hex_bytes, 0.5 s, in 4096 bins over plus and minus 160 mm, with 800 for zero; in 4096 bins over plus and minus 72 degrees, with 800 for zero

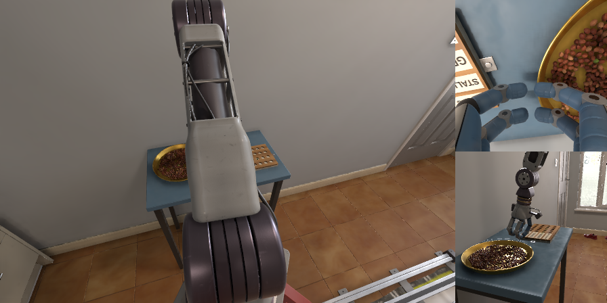R -93 662 717, -1 98 20, -100 1 -9, 7, tips 18 -12 131, 18 12 131, -18 12 131, -18 -12 131. Head -69 42. Camera 707, 0 66 75, 100 0 0

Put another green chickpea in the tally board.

814D988537B480167CF25800800800800800800800800800800800800800800
